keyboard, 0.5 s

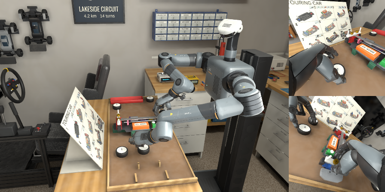R 109 625 1106, 0 100 1, -100 0 3, 31, tips 17 22 123, 26 69 124, 6 70 124, -13 42 61. L -2 666 905, 7 82 57, 99 0 -12, 78, tips 17 1 123, 28 -94 125, 6 -94 125, -13 -40 66. Base. Camera 737, 0 41 91, 100 -1 0

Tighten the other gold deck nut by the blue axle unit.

R> r25 w1 q1 ring 0 -1 4
